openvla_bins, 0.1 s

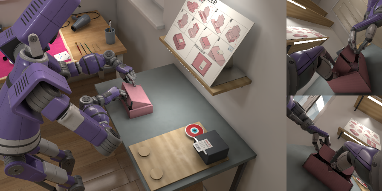R -112 10 1512, 57 27 77, 59 -79 -16, 0, tips 14 43 123, 22 52 125, 4 49 125, -12 50 121. L -63 -57 1586, 46 87 17, -55 13 83, 12, tips 13 -29 123, 15 -67 125, 7 -44 67, -10 -41 60. Base. Camera 1891, 0 -75 -66

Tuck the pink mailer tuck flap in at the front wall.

128 128 128 128 128 128 0 128 128 128 128 128 128 128 128 128 128 128 128 128 128 128 128 128 128 0 128 128 128 128 126 129 128 128 128 128 128 128 128 128 128
